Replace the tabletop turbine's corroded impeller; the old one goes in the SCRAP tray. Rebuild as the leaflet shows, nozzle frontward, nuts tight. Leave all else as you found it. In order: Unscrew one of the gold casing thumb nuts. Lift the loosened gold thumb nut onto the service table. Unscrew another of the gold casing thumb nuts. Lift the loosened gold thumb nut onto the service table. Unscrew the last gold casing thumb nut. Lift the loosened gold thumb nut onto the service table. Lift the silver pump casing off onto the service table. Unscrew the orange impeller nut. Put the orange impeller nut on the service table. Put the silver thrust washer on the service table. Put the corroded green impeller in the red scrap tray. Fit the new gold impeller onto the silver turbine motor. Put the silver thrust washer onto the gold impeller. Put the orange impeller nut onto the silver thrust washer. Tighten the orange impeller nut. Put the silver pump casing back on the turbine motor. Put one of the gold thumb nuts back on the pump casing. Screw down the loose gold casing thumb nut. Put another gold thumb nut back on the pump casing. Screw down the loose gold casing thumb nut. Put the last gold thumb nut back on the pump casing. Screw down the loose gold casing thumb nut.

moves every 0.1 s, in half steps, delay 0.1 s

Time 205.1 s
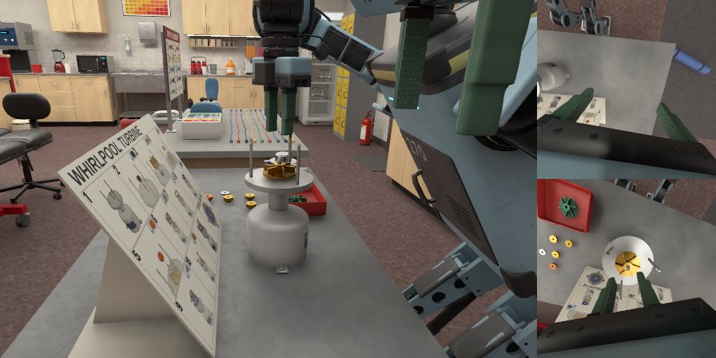C519 R507530409500600500559500419035e522478485 L533511313500600500496500400110e600474280

R451488611e514508587
R450498615e518512587
R450500615e521518584
R450500615e523522578
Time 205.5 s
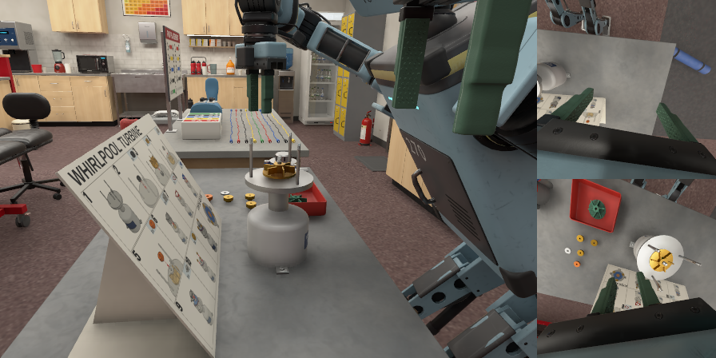C519 R498526432500600499559499419035e525479503 L533511313500600500496500400110e600474280

R448500615e525520570
R448500615e526522564
R450502617e526518556
R450512613
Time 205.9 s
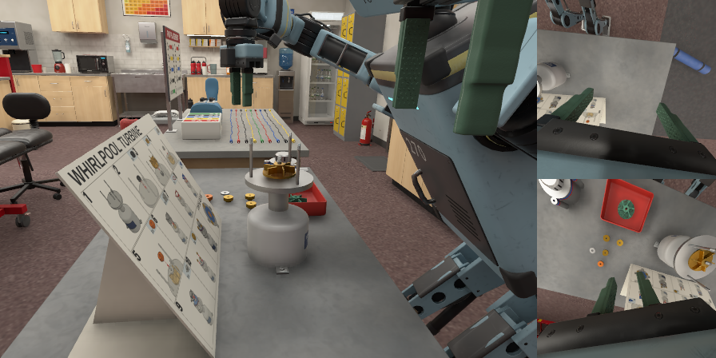C519 R487526457500600499559499419035e530484519 L533511313500600500496500400110e600474280

R451526611
R458552597
R467582578
R477606551502500502500e506544526
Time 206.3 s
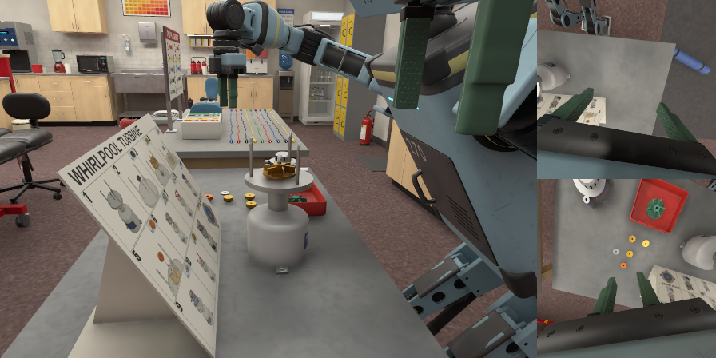C519 R477532481501600499559499419035e535491529 L533511313500600500496500400110e600474280

R488618525e501546518
R495622508e497550512
R500624502e495554510
R500618500e496546504
